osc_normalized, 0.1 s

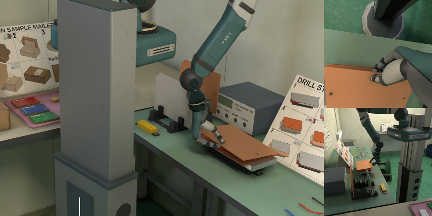R 274 -184 83, 59 -57 -57, -37 44 -82, 0, tips 15 40 125, 21 55 126, 5 55 126. Base. Camera -1028 -1142 849, 67 63 -38, 70 -72 5

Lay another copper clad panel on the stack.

[-0.007, -0.002, 0.000, 0.000, 0.000, 0.000, 1.00, 0.000, 0.000, 0.000, 0.000, 0.000, 0.000, 0.000, 0.000, 0.000, 0.000, 0.000, 0.000]
